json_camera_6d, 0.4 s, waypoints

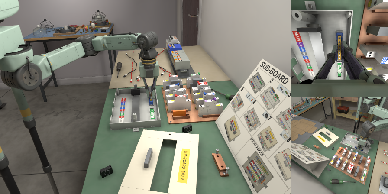R 23 -15 1069, 6 88 46, 100 -6 -1, 8. Base. Camera 527, -6 -88 -47
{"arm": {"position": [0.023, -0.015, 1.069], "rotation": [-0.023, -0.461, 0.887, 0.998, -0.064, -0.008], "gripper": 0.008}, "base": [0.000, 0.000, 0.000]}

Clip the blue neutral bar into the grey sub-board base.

{"arm": {"position": [0.022, -0.014, 1.069], "rotation": [-0.024, -0.465, 0.885, 0.998, -0.063, -0.006], "gripper": 0.000}, "base": [0.000, 0.000, 0.000]}
